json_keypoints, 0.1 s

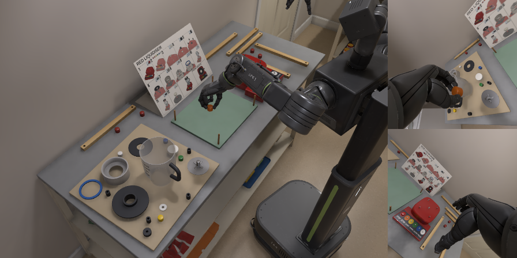R 449 -153 1286, 0 0 -100, 94 35 0, 81, tips 13 -10 103, 18 89 104, 3 90 105, -11 90 102, -24 88 86. L 306 455 1180, -13 16 -98, -79 -62 0, 15, tips 13 -26 104, 20 -54 105, 5 -54 105, -9 -36 47, -18 -35 43. Base. Camera -378 1042 2051, 54 -40 -74, -61 -79 -1
{"right": {"points": [448.8, -153.3, 1405.9, 401.6, -170.8, 1285.9, 495.9, -135.8, 1285.9], "thumb": [12.5, -10.4, 103.3], "index": [17.7, 89.1, 104.2], "middle": [3.3, 89.7, 105.3], "ring": [-10.6, 90.0, 102.2], "little": [-23.7, 87.9, 85.7]}, "left": {"points": [321.8, 435.7, 1297.9, 292.3, 444.3, 1180.5, 320.2, 466.2, 1180.5], "thumb": [12.8, -25.8, 104.0], "index": [20.1, -54.1, 104.6], "middle": [5.1, -53.7, 105.1], "ring": [-8.8, -35.7, 46.8], "little": [-18.2, -34.8, 42.7]}, "base": [0.0, 0.0, 0.000]}

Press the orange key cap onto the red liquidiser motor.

{"right": {"points": [448.8, -153.5, 1405.8, 401.7, -171.1, 1285.8, 496.0, -136.1, 1285.8], "thumb": [12.5, -10.3, 103.3], "index": [17.8, 89.0, 104.3], "ring": [-10.6, 89.9, 102.2]}, "left": {"points": [330.8, 413.0, 1305.2, 310.5, 431.1, 1187.9, 329.3, 439.9, 1187.8], "thumb": [13.0, -36.0, 100.8], "index": [19.4, -49.6, 103.9], "middle": [5.5, -49.0, 103.8], "ring": [-9.0, -35.9, 46.5], "little": [-17.6, -34.0, 43.3]}}
